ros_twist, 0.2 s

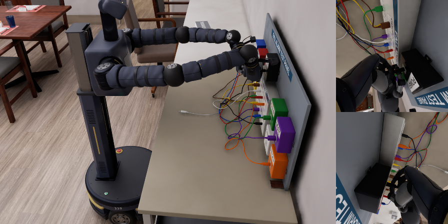R 767 -119 275, 46 86 -22, -9 -21 -97, 0, tips 16 36 106, 18 57 108, 6 45 62, -10 43 56, -22 41 51. L 744 -139 277, 45 -89 3, 0 3 100, 0, tips 15 -42 104, 19 -53 106, 7 -44 67, -10 -41 59, -21 -41 54. Base. Camera 457 -1423 941, -9 82 -57, 100 8 -4

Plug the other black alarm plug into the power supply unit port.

right_twist: {linear: {x: 0.000, y: 0.000, z: 0.000}, angular: {x: 0.00, y: 0.00, z: 0.00}}
right_gripper: {position: 0.000}
right_thumb: {thumb_x: 0.000, thumb_y: 0.000, thumb_z: 0.000}
right_index: {index_x: 0.000, index_y: 0.000, index_z: 0.000}
right_middle: {middle_x: 0.000, middle_y: 0.000, middle_z: 0.000}
right_ring: {ring_x: 0.000, ring_y: 0.000, ring_z: 0.000}
right_little: {little_x: 0.000, little_y: 0.000, little_z: 0.000}
left_twist: {linear: {x: 0.002, y: 0.002, z: 0.000}, angular: {x: 0.00, y: 0.00, z: 0.00}}
left_gripper: {position: 0.000}
left_thumb: {thumb_x: 0.000, thumb_y: -0.005, thumb_z: -0.006}
left_index: {index_x: 0.000, index_y: 0.000, index_z: 0.000}
left_middle: {middle_x: 0.000, middle_y: 0.000, middle_z: 0.000}
left_ring: {ring_x: 0.001, ring_y: -0.005, ring_z: -0.004}
left_little: {little_x: 0.000, little_y: 0.000, little_z: 0.000}
cmd_vel: {linear: {x: 0.000, y: 0.000}, angular: {z: 0.00}}
